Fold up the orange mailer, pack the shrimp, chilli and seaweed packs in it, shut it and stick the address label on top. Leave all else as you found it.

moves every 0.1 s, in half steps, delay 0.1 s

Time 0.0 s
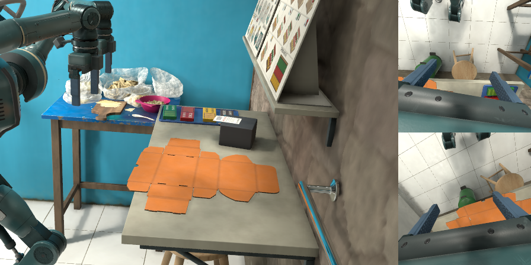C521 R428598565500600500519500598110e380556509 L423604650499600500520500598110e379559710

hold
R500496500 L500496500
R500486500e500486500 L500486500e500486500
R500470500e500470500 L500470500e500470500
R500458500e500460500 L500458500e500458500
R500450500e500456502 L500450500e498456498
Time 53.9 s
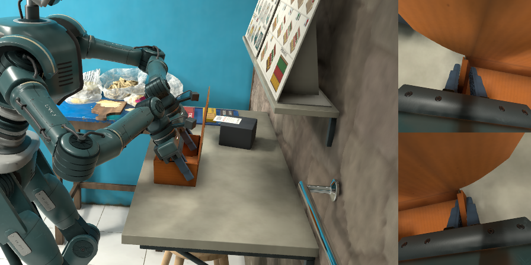C521 R504644549554584499497501400009e443604481 L505643600555583509495514401020e463591670

L501502506
hold
L501502504506498501496
hold
L502504502
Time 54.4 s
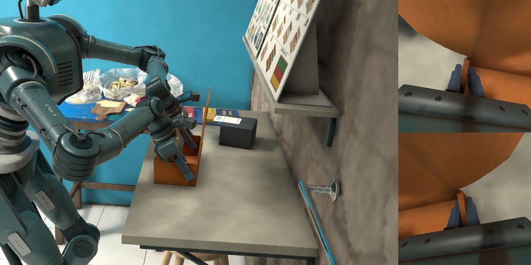C521 R504644549554584499497500400009e443604481 L505643601555583511496516401015e464591669

L500512502
L500520502502500500500
L502528502
L502536502
L504536503
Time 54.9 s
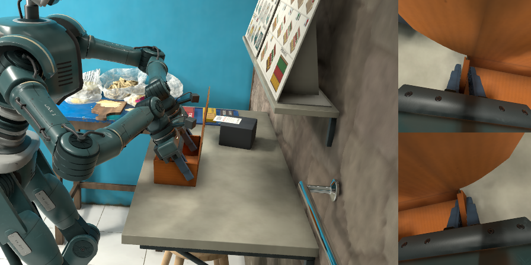C521 R504644549554584498496500400009e443604481 L506645600556582511495516401018e464592669

L504534503
L504534503504498503495
L504536503504498501511
hold
L506530503504500499500
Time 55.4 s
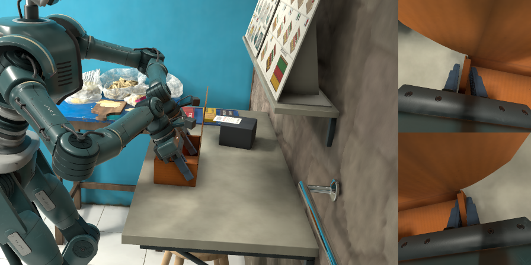C521 R504644549554584498496500400009e443604481 L505647601553584511495516401028e463593669

hold
hold
L508526501
hold
L506514501499498492500
L504500501495498491500
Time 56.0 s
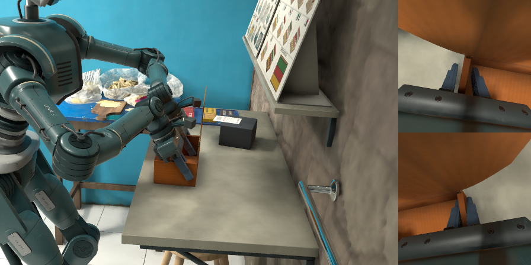C521 R504644549554584498496500400009e443604481 L505647601551585511494516401028e463593668

L504488499489498490500
L502480498483498491500
L500484498487500494500
L500494498494500497500
hold
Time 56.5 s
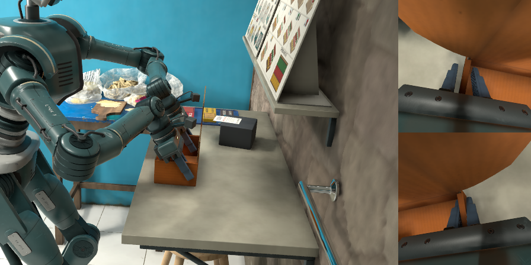C521 R504643549554584498497500400009e443604481 L505644600554584504496507400028e462593673

hold
R500502500500500500517 L494488501498500502500
L484474501497500504500
L473450502494500509500
L463434504494502513503
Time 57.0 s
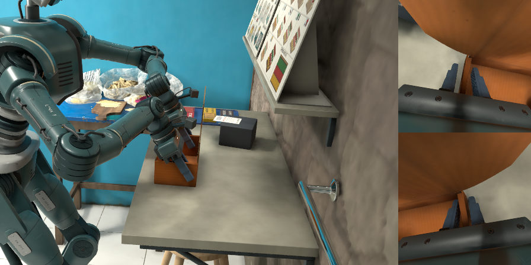C521 R504644549554584498497500400026e443604481 L502638600551586502496505400028e462591674

L457428513497510518500e496460528
R498498500 L455434525504520523503e492456535
R492488501500500502500 L457446540510532524500
R484474499499500504500 L460458548516544525505
R474448500501500508503 L465468551517550521500
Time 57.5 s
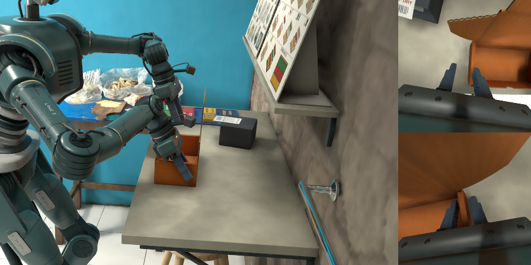C521 R501639549553585498497500400026e443602481 L490621610531595497467508406039e459580684

R462430498500498514504 L469480552518552517507
R454428486495488519500 L474488548514554514500
R452436474490476525503 L479496545512554512506
R452444460487464528500 L480498547513556510500
R449454449485456528500 L480498547513556510505
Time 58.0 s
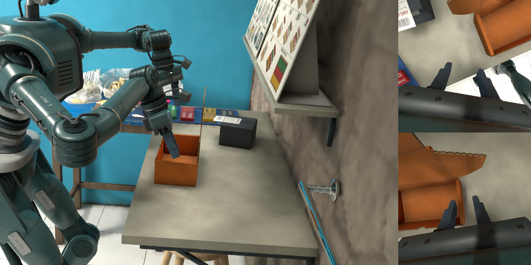C521 R490623543537593500514494401033e442592476 L483619622519598497428512432052e453577695

R444460442484450524500 L481496545511556510500
R440462442485446520500 L481496542511552510503
R435466439487444518500 L485498532509540508500
R433468437489444516497 L490500523505526505500
R435468439489444516500 L496500512504514503500
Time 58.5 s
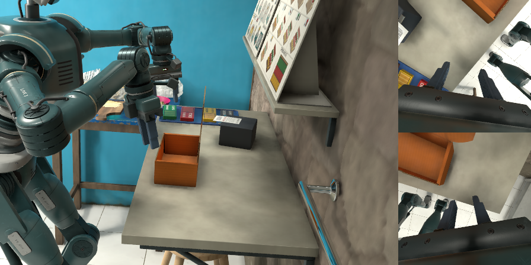C521 R473613527519598501561489422030e426583465 L479618632511599499406510468060e447577702

R438470443490448515500 L499500504502504500500
R452478456492458511500
R467486468494472509500
R484492483497486506500
R497498495498496502500
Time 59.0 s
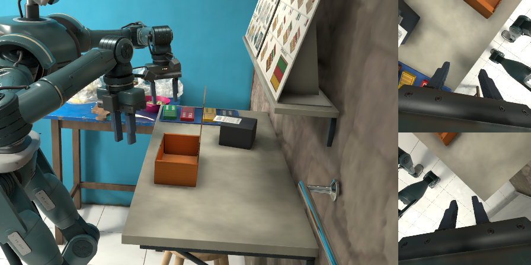C521 R462608517510599500584491447030e414578460 L479618632510599500405510470060e447577702

R500500500
hold
B499501500
B495505505
B489511511
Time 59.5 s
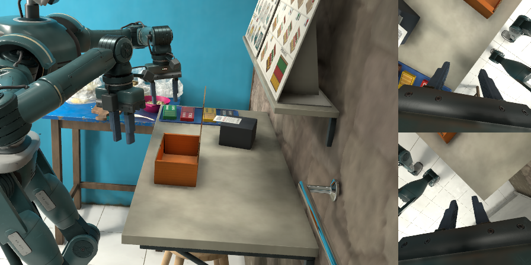C521 R462608517510599500585491448030e414578461 L478618633510599500405510469060e446577703

B486515515
B488513512
hold
hold
hold
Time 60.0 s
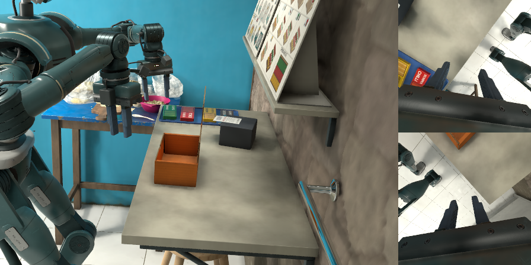C521 R459608525510599500586491450030e413578467 L472618641511599500406510466060e437577710

hold
L498500502
hold
hold
hold
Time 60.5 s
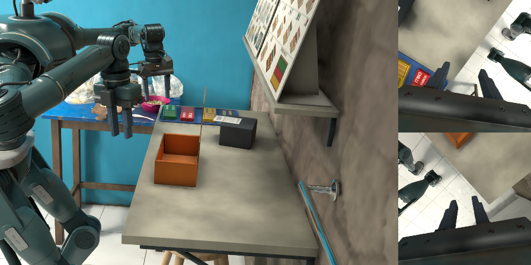C521 R460608525510599500586491450030e414578466 L472618641510599500406510466060e437577710

L510502512500502500500
L524502526500506502500
L544504543502512502500
L557506560502514502500
L566508569502516502500
